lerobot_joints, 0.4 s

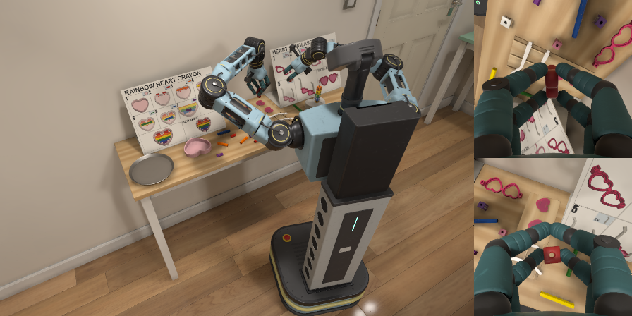R joints 101 21 -77 98 73 -77 131, 534 50 227, 56 34 -76, 59 -80 7, 0, tips 19 -8 127, 19 4 126, -19 14 130, -19 -17 131. L joints 131 53 -110 103 -65 88 93, 471 210 202, 13 -12 -98, 69 72 0, 8, tips 19 10 131, 19 -13 131, -19 -13 130, -19 11 131. Torso joints 543. Base. Camera -723 497 923, 73 -10 -68, -18 -98 -4
{"right_j1.pos": 101.5, "right_j2.pos": 21.0, "right_j3.pos": -77.3, "right_j4.pos": 97.9, "right_j5.pos": 73.1, "right_j6.pos": -76.9, "right_j7.pos": 131.3, "right_grip.pos": 0, "right_thumb_x.pos": 18.6, "right_thumb_y.pos": -8.1, "right_thumb_z.pos": 127.2, "right_index_x.pos": 18.6, "right_index_y.pos": 3.8, "right_index_z.pos": 125.8, "right_middle_x.pos": -18.6, "right_middle_y.pos": 13.8, "right_middle_z.pos": 130.1, "right_ring_x.pos": -18.6, "right_ring_y.pos": -16.7, "right_ring_z.pos": 130.6, "left_j1.pos": 131.0, "left_j2.pos": 52.8, "left_j3.pos": -110.2, "left_j4.pos": 102.6, "left_j5.pos": -64.7, "left_j6.pos": 87.8, "left_j7.pos": 93.3, "left_grip.pos": 7, "left_thumb_x.pos": 18.6, "left_thumb_y.pos": 10.2, "left_thumb_z.pos": 131.3, "left_index_x.pos": 18.6, "left_index_y.pos": -13.5, "left_index_z.pos": 131.2, "left_middle_x.pos": -18.6, "left_middle_y.pos": -13.2, "left_middle_z.pos": 130.1, "left_ring_x.pos": -18.6, "left_ring_y.pos": 11.5, "left_ring_z.pos": 130.6, "t1.pos": 543.4, "forward.pos": 0.0, "left.pos": 0.0, "turn_left.pos": 0.0}

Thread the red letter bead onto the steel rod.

{"right_j1.pos": 101.5, "right_j2.pos": 20.9, "right_j3.pos": -77.3, "right_j4.pos": 98.0, "right_j5.pos": 73.1, "right_j6.pos": -77.0, "right_j7.pos": 131.4, "right_grip.pos": 0, "right_thumb_x.pos": 18.6, "right_thumb_y.pos": -3.8, "right_thumb_z.pos": 125.2, "right_index_x.pos": 18.6, "right_index_y.pos": -2.5, "right_index_z.pos": 122.2, "right_middle_x.pos": -18.6, "right_middle_y.pos": -6.2, "right_middle_z.pos": 121.1, "right_ring_x.pos": -18.6, "right_ring_y.pos": 4.3, "right_ring_z.pos": 120.7, "left_j1.pos": 131.0, "left_j2.pos": 52.9, "left_j3.pos": -110.2, "left_j4.pos": 102.7, "left_j5.pos": -64.7, "left_j6.pos": 87.8, "left_j7.pos": 93.3, "left_grip.pos": 0, "left_thumb_x.pos": 18.3, "left_thumb_y.pos": -0.4, "left_thumb_z.pos": 126.6, "left_index_x.pos": 19.6, "left_index_y.pos": 3.8, "left_index_z.pos": 123.9, "left_middle_x.pos": -17.6, "left_middle_y.pos": 3.1, "left_middle_z.pos": 122.9, "left_ring_x.pos": -18.1, "left_ring_y.pos": -5.7, "left_ring_z.pos": 122.7, "t1.pos": 543.4, "forward.pos": 0.8, "left.pos": -10.9, "turn_left.pos": -0.3}
